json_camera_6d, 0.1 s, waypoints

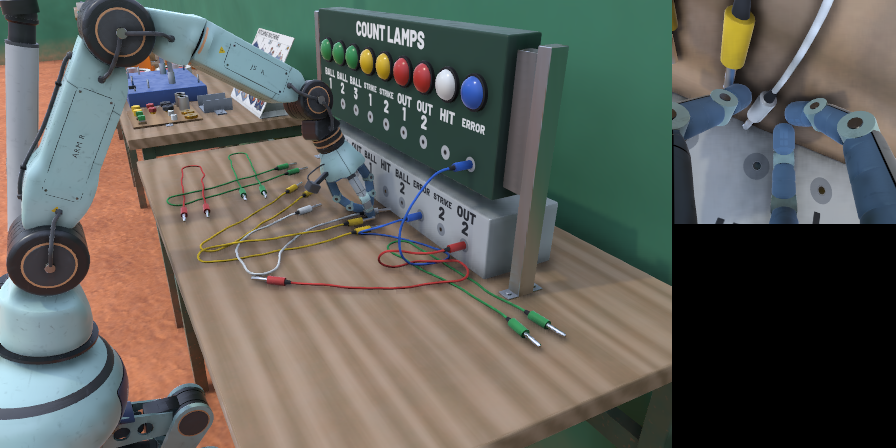R 58 -38 1131, 44 77 46, -29 -36 89, 25, tips 0 -36 146, 8 5 145, -13 8 147. Base. Camera 473, -3 -90 -43
{"arm": {"position": [0.058, -0.038, 1.131], "rotation": [-0.849, 0.524, -0.067, -0.292, -0.359, 0.887], "gripper": 0.025, "thumb": [0.000, -0.036, 0.146], "index": [0.008, 0.005, 0.145], "middle": [-0.013, 0.008, 0.147]}, "base": [0.000, 0.000, 0.000]}

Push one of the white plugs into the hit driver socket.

{"arm": {"position": [0.058, -0.034, 1.133], "rotation": [-0.850, 0.523, -0.069, -0.292, -0.358, 0.887], "gripper": 0.024, "thumb": [0.000, -0.031, 0.146], "index": [0.007, 0.004, 0.147], "middle": [-0.008, 0.005, 0.147]}, "base": [0.000, 0.000, -0.001]}
